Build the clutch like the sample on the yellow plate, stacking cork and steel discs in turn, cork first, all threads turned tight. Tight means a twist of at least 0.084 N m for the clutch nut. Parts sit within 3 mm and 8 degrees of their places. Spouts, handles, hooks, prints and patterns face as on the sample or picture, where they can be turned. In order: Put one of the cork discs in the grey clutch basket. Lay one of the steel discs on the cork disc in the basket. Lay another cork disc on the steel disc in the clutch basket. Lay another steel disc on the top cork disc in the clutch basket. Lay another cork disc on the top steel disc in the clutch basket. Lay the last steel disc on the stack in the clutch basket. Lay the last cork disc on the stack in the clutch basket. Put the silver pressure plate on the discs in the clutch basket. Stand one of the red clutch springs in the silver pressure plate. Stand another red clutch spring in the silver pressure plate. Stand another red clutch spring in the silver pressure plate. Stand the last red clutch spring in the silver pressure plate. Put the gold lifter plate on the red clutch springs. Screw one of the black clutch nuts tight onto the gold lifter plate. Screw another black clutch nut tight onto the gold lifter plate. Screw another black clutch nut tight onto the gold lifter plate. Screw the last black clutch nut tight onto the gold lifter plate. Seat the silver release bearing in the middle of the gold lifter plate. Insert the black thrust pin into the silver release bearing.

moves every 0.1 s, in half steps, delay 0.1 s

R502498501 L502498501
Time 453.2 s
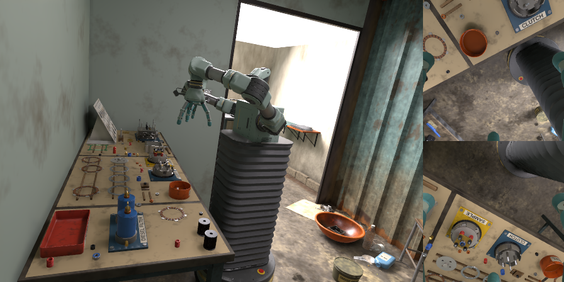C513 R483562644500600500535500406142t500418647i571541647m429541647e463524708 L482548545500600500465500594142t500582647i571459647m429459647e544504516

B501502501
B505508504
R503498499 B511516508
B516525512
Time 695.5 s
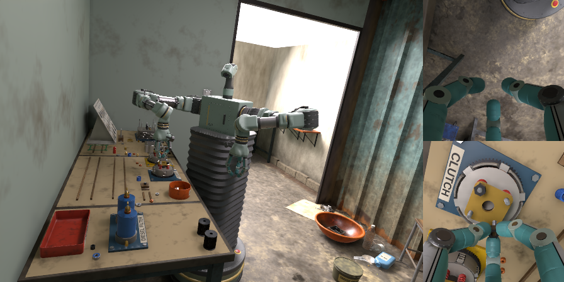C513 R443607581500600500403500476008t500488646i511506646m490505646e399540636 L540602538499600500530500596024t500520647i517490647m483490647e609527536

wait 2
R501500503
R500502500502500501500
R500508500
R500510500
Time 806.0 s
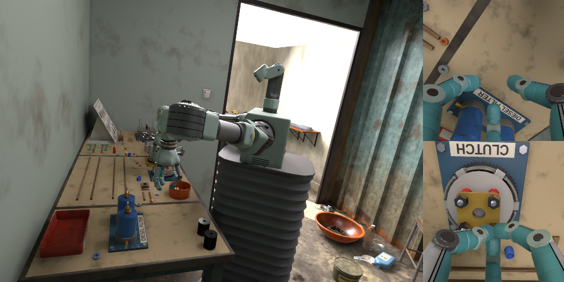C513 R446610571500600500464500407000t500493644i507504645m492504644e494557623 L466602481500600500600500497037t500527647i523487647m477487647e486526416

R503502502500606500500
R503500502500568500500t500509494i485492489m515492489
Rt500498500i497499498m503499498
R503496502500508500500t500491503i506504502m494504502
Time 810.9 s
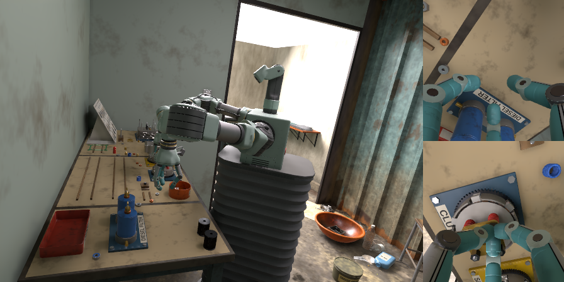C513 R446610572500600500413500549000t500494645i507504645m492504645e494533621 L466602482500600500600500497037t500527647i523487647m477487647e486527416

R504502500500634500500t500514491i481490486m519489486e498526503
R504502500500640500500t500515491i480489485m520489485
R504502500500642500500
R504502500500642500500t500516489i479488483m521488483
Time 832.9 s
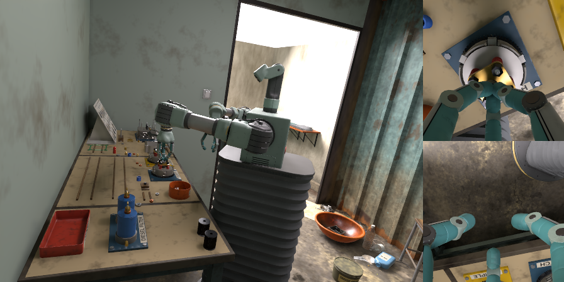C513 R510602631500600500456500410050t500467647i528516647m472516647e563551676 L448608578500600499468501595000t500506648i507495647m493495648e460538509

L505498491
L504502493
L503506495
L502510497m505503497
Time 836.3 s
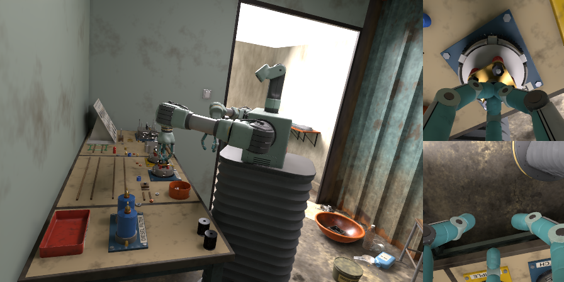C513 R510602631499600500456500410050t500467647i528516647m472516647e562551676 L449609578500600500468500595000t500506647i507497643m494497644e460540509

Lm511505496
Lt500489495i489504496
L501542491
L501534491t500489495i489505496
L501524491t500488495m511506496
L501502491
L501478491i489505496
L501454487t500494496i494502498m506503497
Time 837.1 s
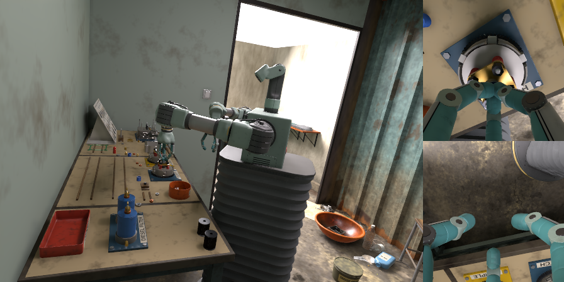C513 R510602631500600500456500410050t500467647i528516647m472516647e562551676 L449609578500600500468500595000t500506648i506498645m494497645e460539509

L499436481502502501500t500504498i503498500m497498500
L495436465502506501500t500512500i509495500m491495500
L486456444502510501500t500511500m491495501
L476488417500514500500t500508500i507496501m493496501
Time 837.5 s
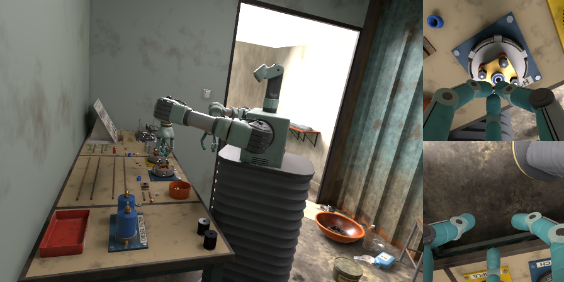C513 R510602631499600500456500410050t500467647i528516647m472516647e563551676 L448600573500600500470500595013t500515647i513493646m488493646e459533504

L466516398500518500500
L462538386500520500500
L461552383500522500500
L463558384500522500500
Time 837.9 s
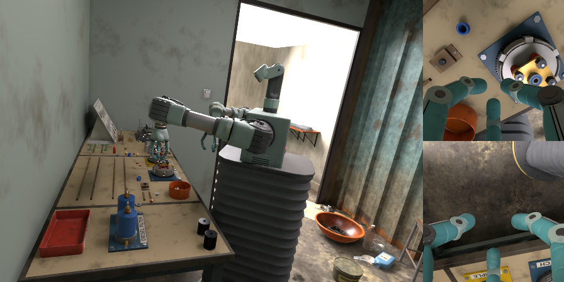C513 R510602631500600500456500410050t500467647i528516647m472516647e563551676 L442604557500600500480500598020t500518647i516491646m484491647e456534489

L464562390500520500500
L471558402500518500500
L476552417498514499500
L482538439500510500500
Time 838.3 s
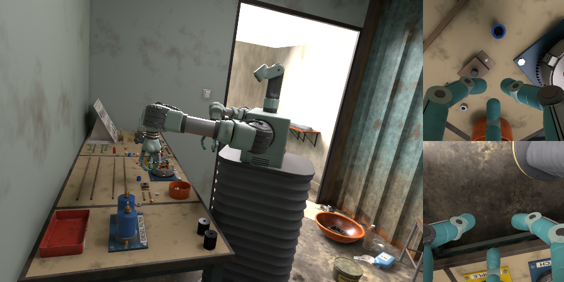C513 R510602631499600500456500410050t500467647i528516647m472516647e563551676 L437613543500600500489500599020t500518647i516491646m484491647e456538478

L487526458500508500500
L493514475
hold
hold
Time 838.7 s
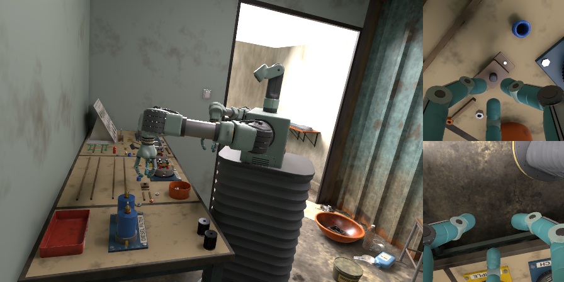C513 R510602631500600500456500410050t500467647i528516647m472516647e563551676 L435617537500600500493500600020t500518647i516491646m484491647e456540472

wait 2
L503506499
L504518498
L505534499
L504546498
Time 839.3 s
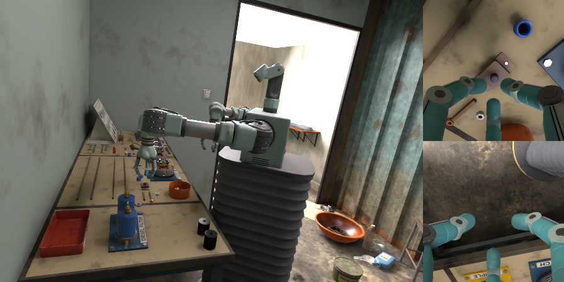C513 R510602631500600500456500410050t500467647i528516647m472516647e563551676 L435619537500600500493500600020t500518647i516491646m484491647e456542472

L503546499
L503538499
hold
L502510497
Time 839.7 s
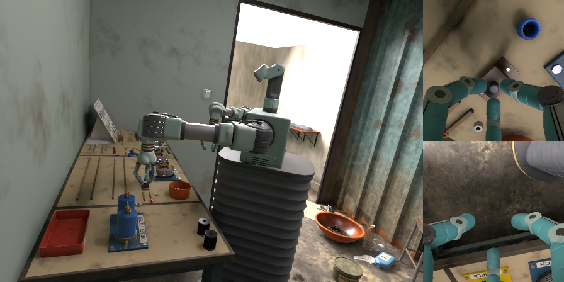C513 R510602631500600500456500410050t500467647i528516647m472516647e563551676 L435625537500600500493500600020t500518647i516491646m484491647e456546472

L502502497
Lt500496500i497501500m504502500
Lt500495500i496502500
Lt500495500m504503500
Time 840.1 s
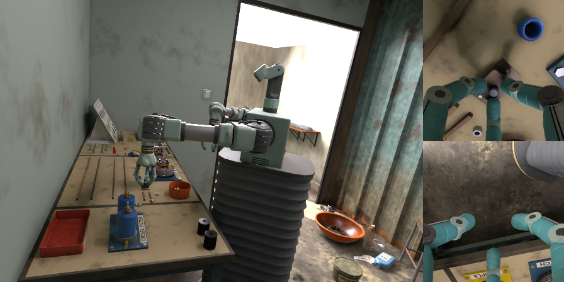C513 R510602631500600500456500410050t500467647i528516647m472516647e563551676 L435627537500600500493500600019t500518647i515491646m485491647e456547472

Lt500495500i496502500m505503500
Li496502500
Lt500498498i497502498m503502498
Lt500495496i493504495m507504495
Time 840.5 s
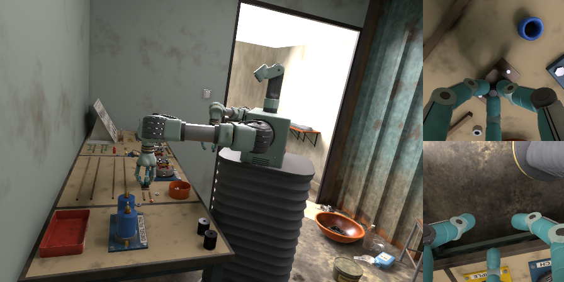C513 R510602631499600500456500410050t500467647i528516647m472516647e563551676 L435626537500600500493500600010t500513647i512493647m489493647e456547472

Lt500492495i490506493m511506493
hold
Lm509505495
Li491505496
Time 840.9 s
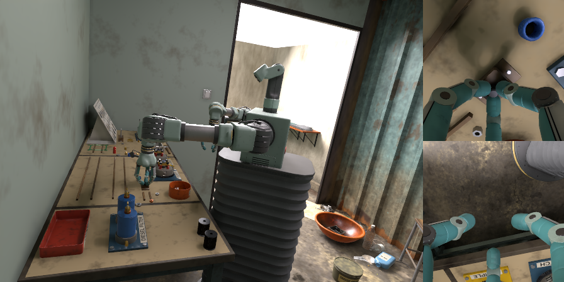C513 R510602631500600500456500410050t500467647i528516647m472516647e563551676 L435627537500600500493500600008t500512646i511494645m490494646e456547472

hold
hold
L501488498
L501474498
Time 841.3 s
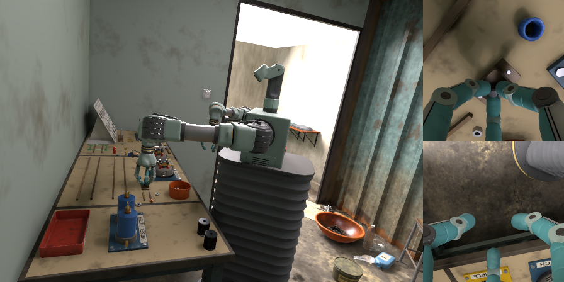C513 R510602631500600500456500410050t500467647i528516647m472516647e563551676 L435627537500600500493500600008t500512646i511494646m490494646e456547472

L503450499
L502428504500498500500
L509406521500494500500
L517394542500490500500
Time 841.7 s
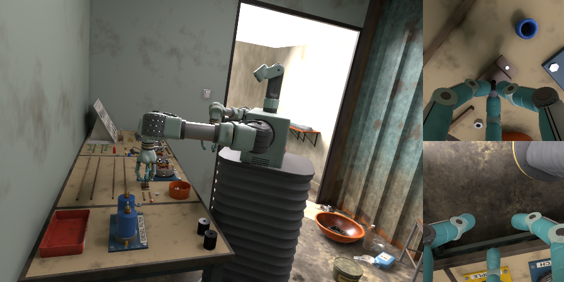C513 R510602631500600500456500410050t500467647i528516647m472516647e563551676 L435620537500600500493500600008t500512646i511494646m490494646e456541472

L526392570500486500500
L533400591500484500500
L540414608500480500500
L544428617500478500500
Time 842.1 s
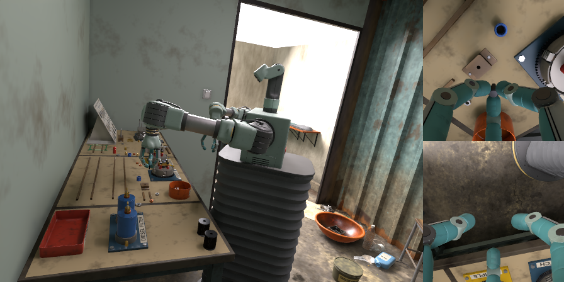C513 R510602631500600500456500410050t500467647i528516647m472516647e563551676 L439604548500600500486500599008t500512646i511494646m490494646e456532482

L545448623500476500500
L545464623500478500500
L540492608500480500500
L533514588500484500500t500493497i491506494m509506495e517528588
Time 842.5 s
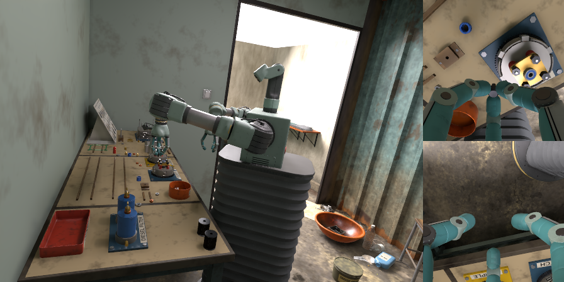C513 R510602631500600500456500410050t500467647i528516647m472516647e563551676 L445596567500600499474501596008t500512646i511494646m490494646e459529500

L522534559502488501500
L515544534
L508542514
L505536503
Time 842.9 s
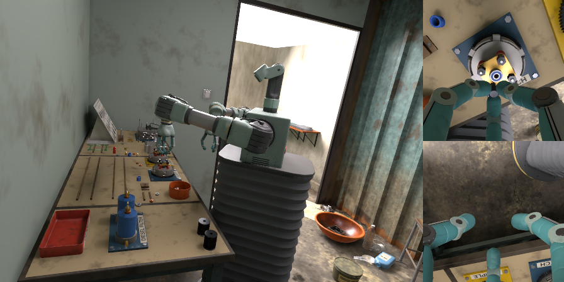C513 R510602631500600500456500410050t500467647i528516647m472516647e563551676 L449601577500600500468500595008t500512646i510494645m489495646e460534508

L503522499
hold
L501502498
hold
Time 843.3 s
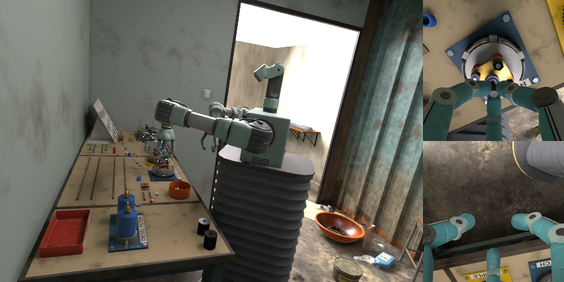C513 R510602631500600500456500410050t500467647i528516647m472516647e563551676 L449605578500600500468500595008t500512646i510494645m489495646e460536508

hold
L502498497
hold
L505500496
L506500494
L507504492
L504508493
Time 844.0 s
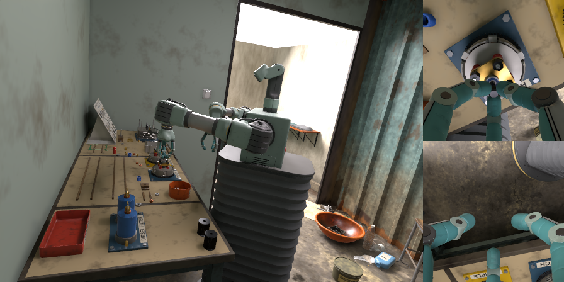C513 R510602631500600500456500410050t500467647i528516647m472516647e563551676 L449605577500600500467500595008t500512646i510494645m489495646e460537508

L503510495i492505496
L502512497
L502512497
L502512497
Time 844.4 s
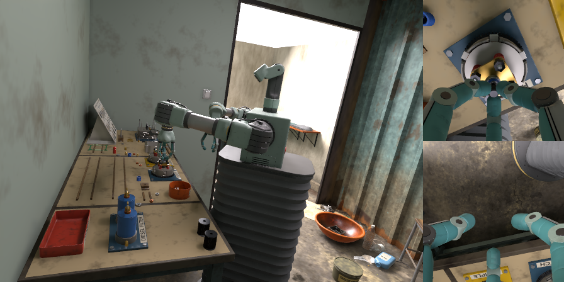C513 R510602631500600500456500410050t500467647i528516647m472516647e563551676 L449607577500600500468500595008t500512646i511494646m490495646e459538508

L502512497
L502510497
L502496497
hold
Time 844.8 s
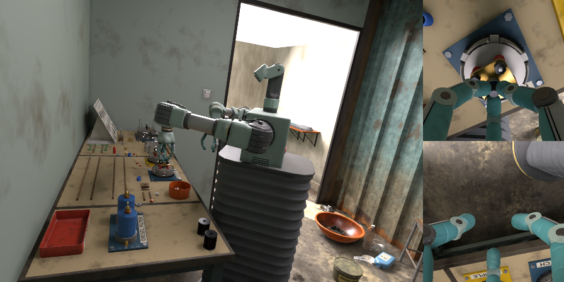C513 R510602631499600500456500410050t500467647i528516647m472516647e563551676 L449609577499600500467500595008t500512646i510494645m489495646e459539508

hold
hold
hold
hold
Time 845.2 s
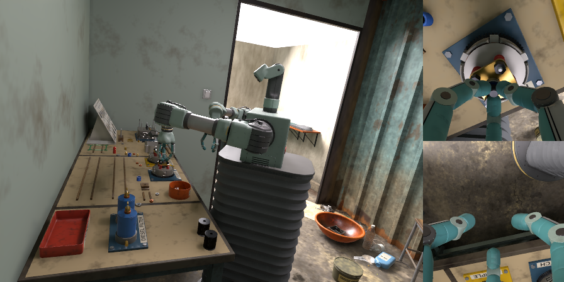C513 R510602631500600500456500410050t500467647i528516647m472516647e563551676 L449608577500600500468500595008t500512646i511494646m490495646e459538508

hold
hold
L502498497
L502500497
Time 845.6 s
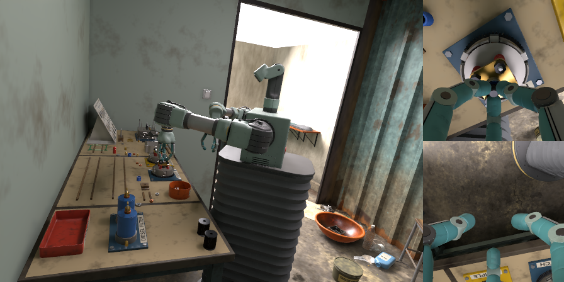C513 R510602631500600500456500410050t500467647i528516647m472516647e563551676 L449608577500600500468500595008t500512646i511494646m490495646e459538508

hold
L505502496
Lt500492496i492506495
L504502500
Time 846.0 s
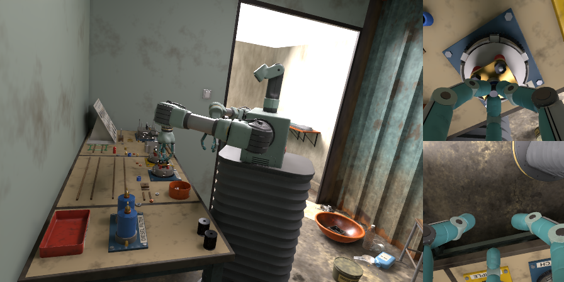C513 R510602631500600500456500410050t500467647i528516647m472516647e563551676 L449608577500600500468500595008t500512646i511494646m490495646e459539507

hold
L502500501
L500500500
L498498499
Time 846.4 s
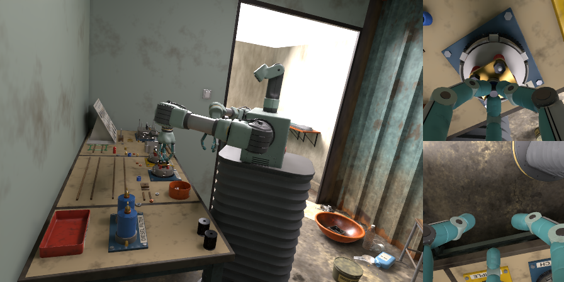C513 R510602631500600500456500410050t500467647i528516647m472516647e563551676 L449609577500600500467500595008t500512646i511495645m490495646e459539508

L499500497
L499500495
L501498494
L503500495
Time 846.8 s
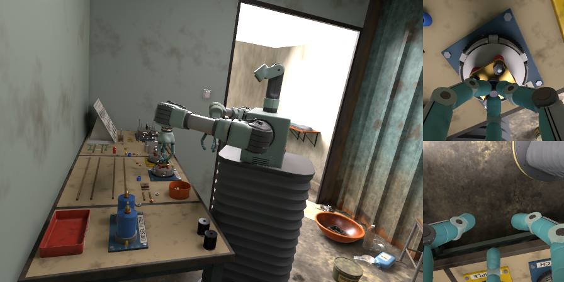C513 R510602631500600500456500410050t500467647i528516647m472516647e563551676 L449609577500600500468500595008t500512646i511495645m490495646e459539508

L504498498
hold
hold
L504498498
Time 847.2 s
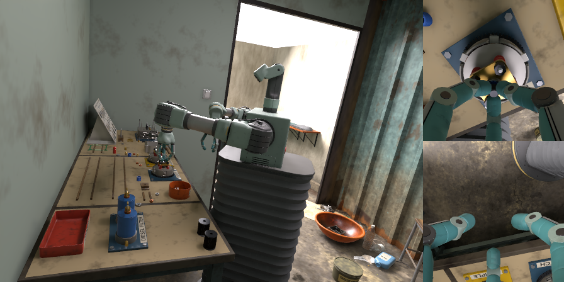C513 R510602631500600500456500410050t500467647i528516647m472516647e563551676 L449609577500600500468500595008t500512646i511495645m490495646e459539508

L504502498
L504508498
L502510497
hold
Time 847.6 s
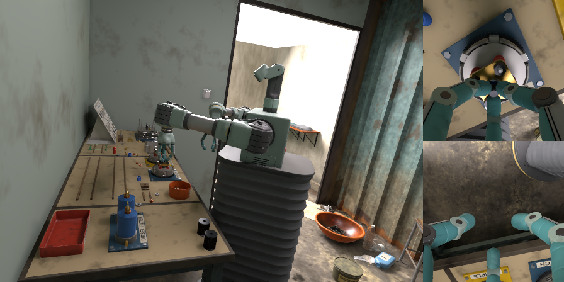C513 R510602631500600500456500410050t500467647i528516647m472516647e563551676 L449610577500600500468500595008t500512646i511495645m490495646e459539508

L502496497
hold
hold
hold
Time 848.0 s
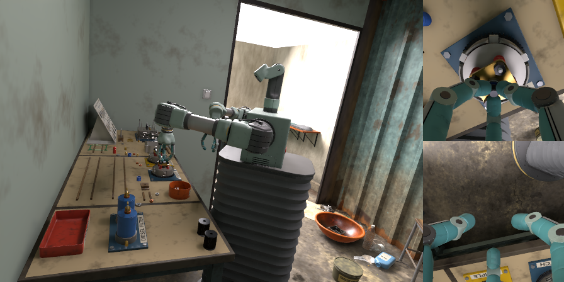C513 R510602631499600500456500410050t500467647i528516647m472516647e563551676 L449610577500600500468500595008t500512646i511495645m490495646e459539508

hold
hold
Lt500496498i496502498m504503498
Lt500499500i499500500m500501500
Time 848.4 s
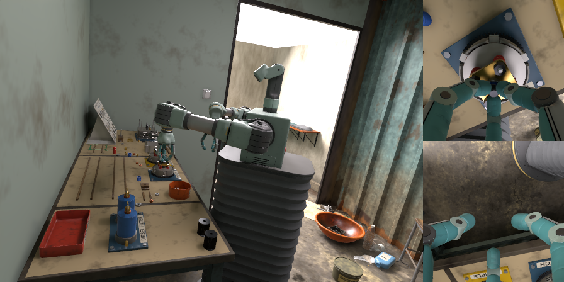C513 R510602631500600500456500410050t500467647i528516647m472516647e563551676 L449609577500600500468500595008t500512646i511495645m490495646e459539508

Lt500502500i501499500m499499500
Lt500503500i502499500m498499500
Li502499499m498499499
hold
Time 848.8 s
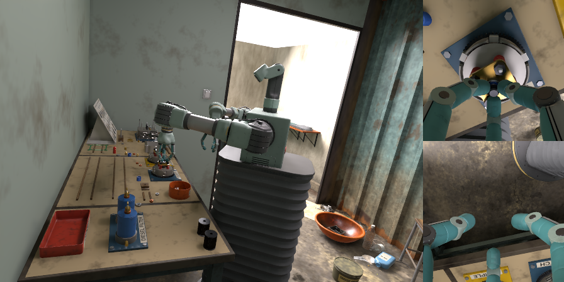C513 R510602631500600500456500410050t500467647i528516647m472516647e563551676 L449609577500600500468500595013t500515646i513493646m488494646e459539508

Lt500501500i501500500m498499500
Lt500501500i501499501m498498501
L501494498t500501500i501499501
L501486498t500501500m498498501
L502470497m497498501
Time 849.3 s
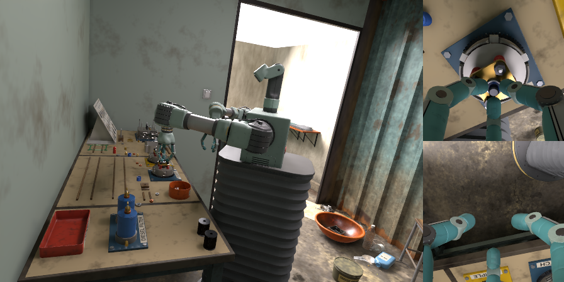C513 R510602631500600500456500410050t500467647i528516647m472516647e563551676 L449609577500600500468500595017t500517646i514492646m486492646e459539508

L502450497
L494430494t500509500i508495500m492495500
L479414488t500517500i515491501m486492500
L455410481t500523500i521487501m480488500
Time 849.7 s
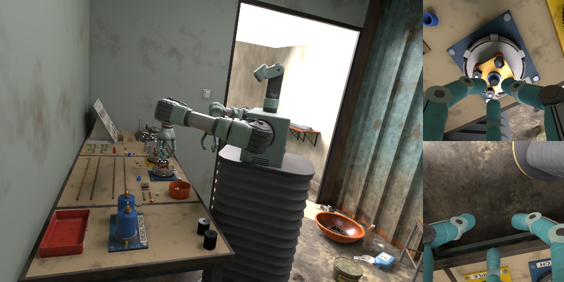C513 R510602631500600500456500410050t500467647i528516647m472516647e563551676 L448600577500600500468500595033t500525646i521488646m479488646e460533507

L433416473t500517500
L419432468t500510500i510494500
L419450468
L431466472
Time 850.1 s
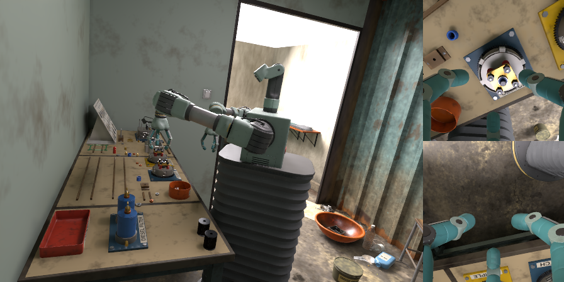C513 R510602631500600500456500410050t500467647i528516647m472516647e563551676 L437589573500600500467500595069t500543646i537479647m463479647e461526506

L450480478
L469488485500500500500
hold
hold
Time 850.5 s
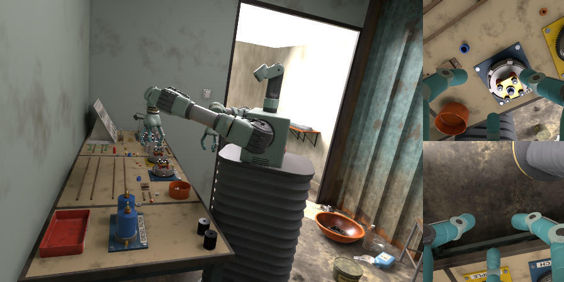C513 R510602631500600500456500410050t500467647i528516647m472516647e563551676 L430587570500600500467500595070t500543646i537478647m463478647e461525506

L500496496
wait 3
L509502501t500495500i495503500m504503500
L519506504
L534516508t500495500m504503500
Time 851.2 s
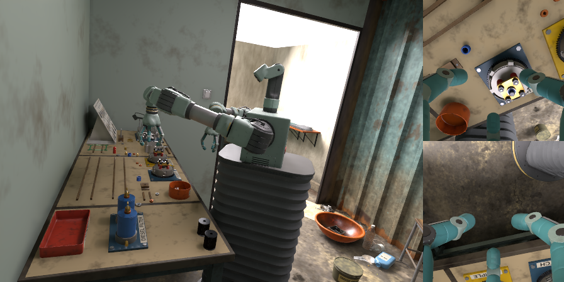C513 R510602631500600500456500410050t500467647i528516647m472516647e563551676 L430587570500600500467500595065t500541647i535480647m464479647e461525506

L548522513t500495500i495503500m505502500
L557528517t500495500i495503500m505502500
L564532521t500495500i495503500m505502500
L566534522t500495500i495503500m504503500
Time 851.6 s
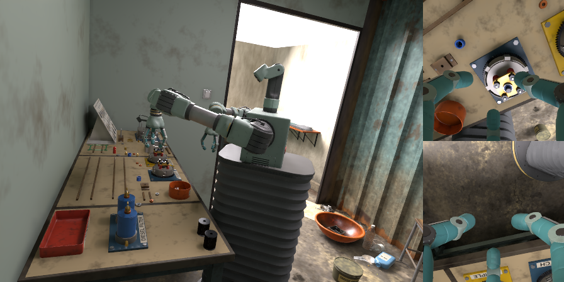C513 R510602631500600500456500410050t500467647i528516647m472516647e563551676 L437591573500600500467500595053t500534647i529483647m470482647e461527506

L563536520t500495500i495503500m504503500
L553538516t500495500i495503500m504503500
L541540512t500495500i495503500m505503500
L528540507t500495500i495503500m505503500
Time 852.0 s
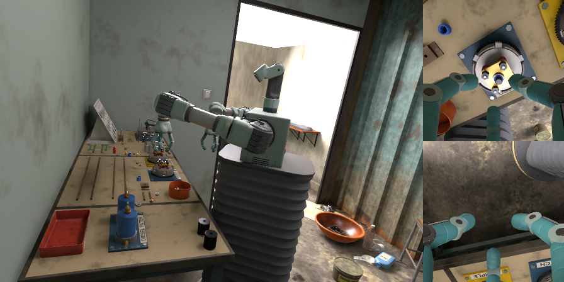C513 R510602631500600500456500410050t500467647i528516647m472516647e563551676 L446597576500600500467500595040t500528646i524486647m475486647e460531507

L519538504t500495500i495503500m505503500
L512534500t500495500i495503500m505503500
L505528499t500495500i495503500m505503500
L504516498t500495500i495503500m505503500
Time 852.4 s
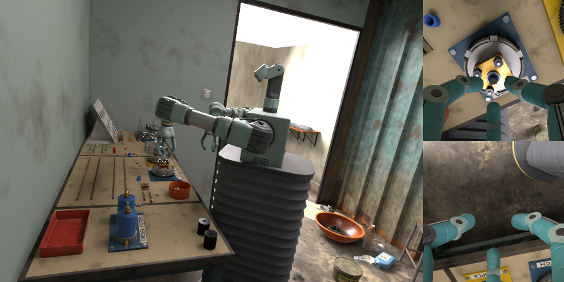C513 R510602631500600500456500410050t500467647i528516647m472516647e563551676 L449603577500600500467500595027t500522646i518490647m481489647e460534508

Lt500495500i495503500m505503500
Lt500495500i495503500m505503500
L502498497t500495500i495503499m505503500
Lt500495500i495503499m505503499
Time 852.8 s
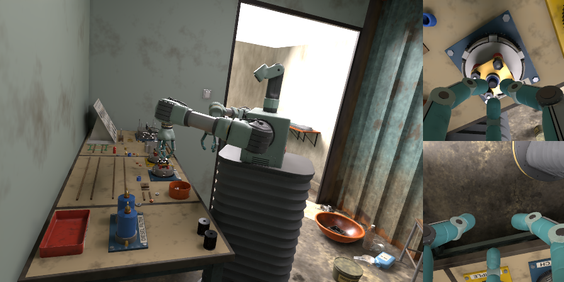C513 R510602631500600500456500410050t500467647i528516647m472516647e563551676 L449605578500600500467500595014t500516647i512493647m486492647e460535508

Lt500495500m505503500
Lt500498500i497502499m503502499
Lt500498500i499501500m502501500
L502498497t500497499i497502499m504502498
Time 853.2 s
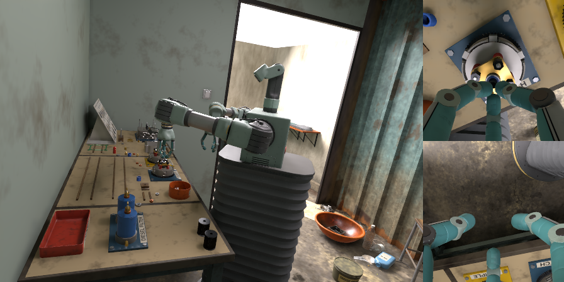C513 R510602631500600500456500410050t500467647i528516647m472516647e563551676 L449605577500600500467500595002t500510646i507496646m492495646e460535508

L500500496t500499500i501500500m500499500
L500506496m500500501
L500510496m499500501
L502512497
L502512497
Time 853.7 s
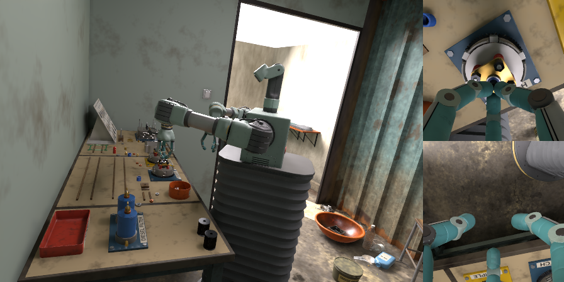C513 R510602631500600500456500410050t500467647i528516647m472516647e563551676 L449606577500600500467500595003t500510647i508496646m491495647e460536508

L502512497
L502514497
L502514497
L502514497
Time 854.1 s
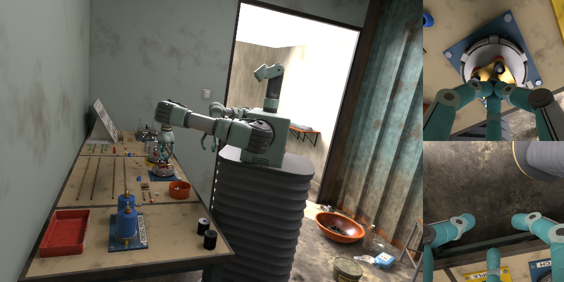C513 R510602631500600500456500410050t500467647i528516647m472516647e563551676 L449608577500600500467500595003t500510647i509496646m491495647e460537508

L502512497i500499501m501500500
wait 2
L502514497i499500501m501499500
L502518497
L502522497
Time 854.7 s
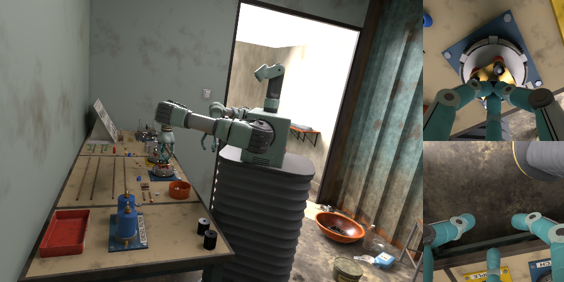C513 R510602631499600500456500410050t500467647i528516647m472516647e563551676 L449608577500600500467500595004t500510646i509495647m491495647e460538508

L502524497
hold
L502524497t500500501
hold
hold
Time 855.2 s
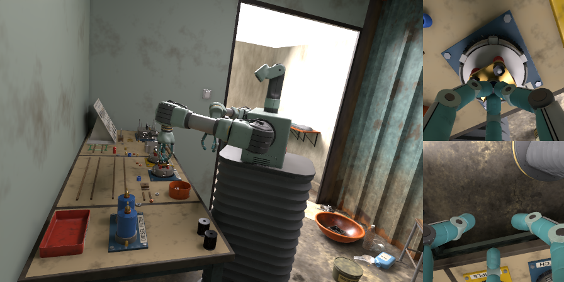C513 R510602631499600500456500410050t500467647i528516647m472516647e563551676 L449609578499600501467499594004t500509647i508494647m491495647e460538508

L503516495i499501500m502500500
L503508495t500504500i503499500m498498500
L503502495t500508500i506497500m495496500
L502498497500500500500t500508500i506497500m494495500
L502492497t500506500i505497500
L502484497i506497500m496498500
